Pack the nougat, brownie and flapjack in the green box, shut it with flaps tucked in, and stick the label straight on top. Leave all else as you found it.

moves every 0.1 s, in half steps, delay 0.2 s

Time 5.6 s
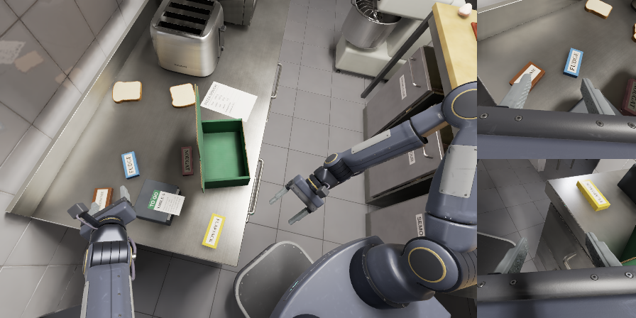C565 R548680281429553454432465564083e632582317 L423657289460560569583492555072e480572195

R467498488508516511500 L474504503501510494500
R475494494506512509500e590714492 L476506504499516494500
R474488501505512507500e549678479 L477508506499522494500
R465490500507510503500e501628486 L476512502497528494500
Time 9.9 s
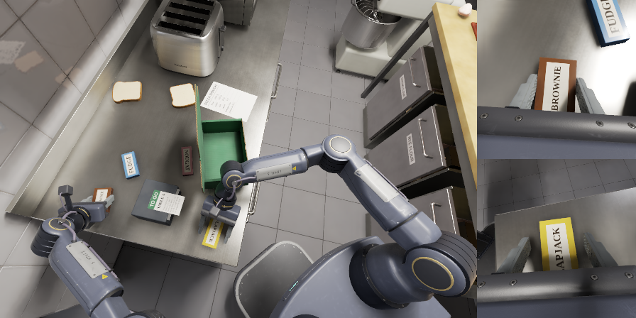C565 R495691264477572435406500534077e586641318 L402691296497580560600500506055e465634212

R502498500500500500497
hold
R504498499500500500497
hold
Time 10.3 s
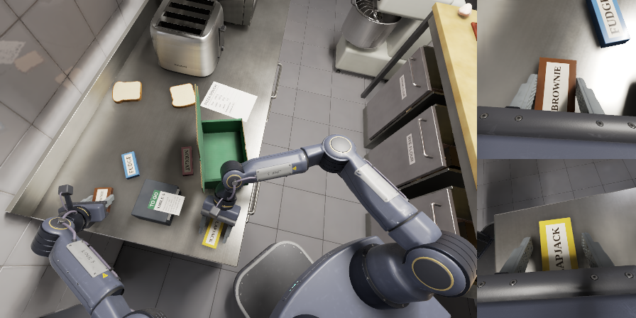C565 R495691264476572435406500534071e586641318 L402691296497580560600500506054e465634212

R502498502500500500497
R502498500
R502498500500500500497
hold
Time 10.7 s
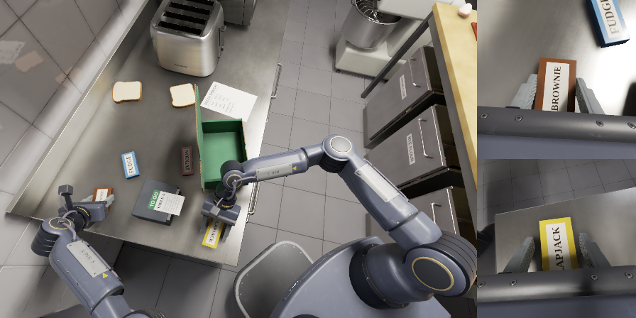C565 R495691264476572435406500534065e586641318 L402691296497580560600500506054e465634212

R502500500500500500497
hold
R504498499500500502497
hold
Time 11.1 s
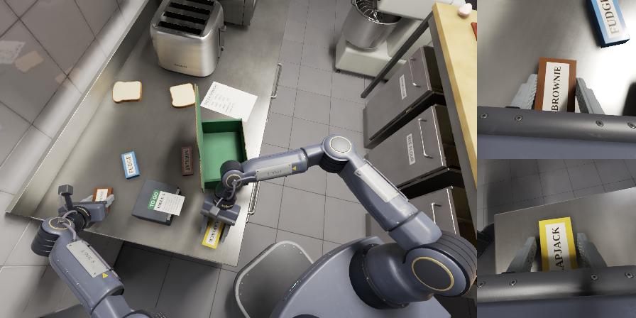C565 R495691264477572435406500534059e586641318 L402691296497580560600500506054e465634212

R502498500500500500497
hold
R502498498500500500497
R504498499
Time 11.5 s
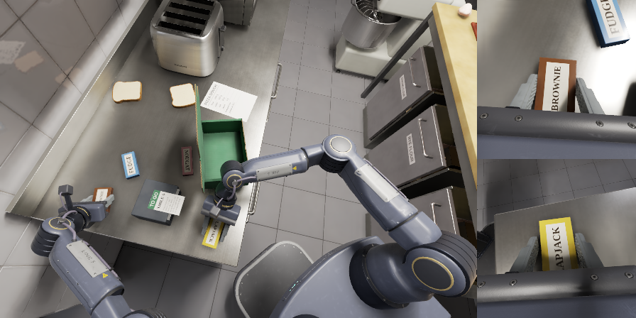C565 R495691264476572435406500534053e586641318 L402691296497580560600500506054e465634212

R504498499500500500497
hold
R502498500500500500497
hold
